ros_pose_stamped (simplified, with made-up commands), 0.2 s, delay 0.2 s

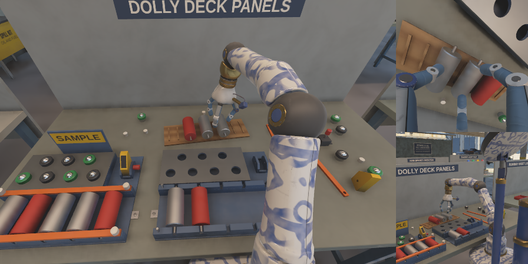R 593 37 950, -3 13 -99, -10 99 14, 69, tips 0 -42 147, 37 21 147, -37 21 147. Base. Camera 23 147 1418, 73 -3 -69, -5 -100 0
pose: {position: {x: 0.5932, y: 0.0374, z: 0.9503}, orientation: {x: 0.051, y: -0.996, z: -0.067, w: 0.012}}
gripper: {position: 0.0691}
thumb: {thumb_x: 0.0000, thumb_y: -0.0423, thumb_z: 0.1470}
index: {index_x: 0.0368, index_y: 0.0213, index_z: 0.1469}
middle: {middle_x: -0.0371, middle_y: 0.0214, middle_z: 0.1468}
base: {forward: 0.0000, left: 0.0000, turn_left: 0.000}

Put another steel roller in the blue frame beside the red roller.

pose: {position: {x: 0.6286, y: 0.0282, z: 0.9340}, orientation: {x: 0.054, y: -0.996, z: -0.067, w: 0.006}}
gripper: {position: 0.0687}
thumb: {thumb_x: 0.0000, thumb_y: -0.0421, thumb_z: 0.1470}
index: {index_x: 0.0366, index_y: 0.0210, index_z: 0.1469}
middle: {middle_x: -0.0366, middle_y: 0.0220, middle_z: 0.1467}
base: {forward: -0.0001, left: 0.0001, turn_left: 0.000}
